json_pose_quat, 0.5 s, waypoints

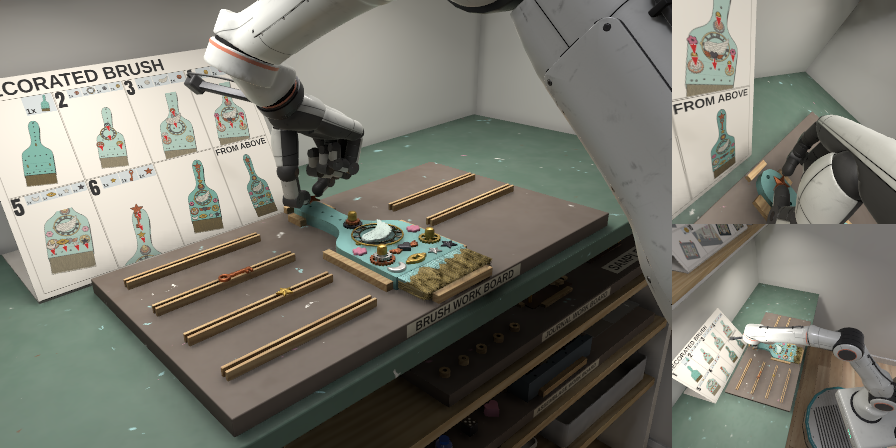R 637 -440 848, 0 -3 -100, -10 -99 3, 7, tips 24 47 155, 25 87 157, 9 64 89, -14 61 80, -31 59 72. Base. Camera 183 320 1205, 44 -80 -41, -89 -46 -4
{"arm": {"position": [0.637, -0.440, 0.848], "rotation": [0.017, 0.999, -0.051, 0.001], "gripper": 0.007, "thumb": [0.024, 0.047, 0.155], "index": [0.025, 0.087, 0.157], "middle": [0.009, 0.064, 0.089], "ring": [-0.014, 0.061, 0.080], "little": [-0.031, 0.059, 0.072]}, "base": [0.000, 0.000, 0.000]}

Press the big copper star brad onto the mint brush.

{"arm": {"position": [0.636, -0.440, 0.841], "rotation": [0.019, 0.998, -0.055, 0.000], "gripper": 0.000, "thumb": [0.025, 0.055, 0.151], "index": [0.026, 0.079, 0.153]}}
